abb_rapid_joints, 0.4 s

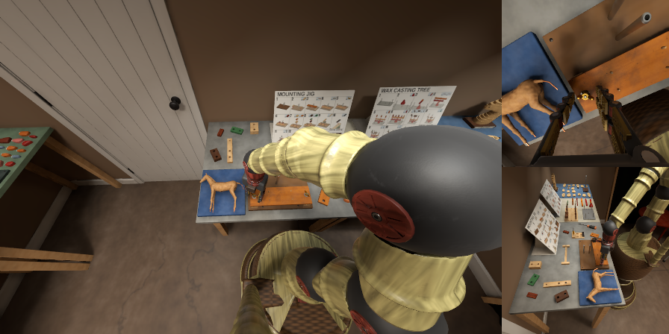R joints -29 -12 35 122 1 35 -129, 337 175 71, -1 0 -100, -37 -93 0, 46. Torso joints 175. Base. Head 0 58. Camera 42 193 802, 52 0 -85, 0 -100 0
MoveAbsJ [-29.3,-11.5,34.8,121.8,0.5,35.3,-129.4], vmax, fine, tool0;
g_MoveTo 46.1;
Set_torso [175.3];
Set_base [0.0,0.0,0.0];
Set_head [-0.2,58.4];

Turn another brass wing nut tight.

MoveAbsJ [-29.3,-11.6,34.9,121.7,0.4,35.3,-164.3], vmax, fine, tool0;
g_MoveTo 7.1;
Set_base [0.0,0.1,0.0];
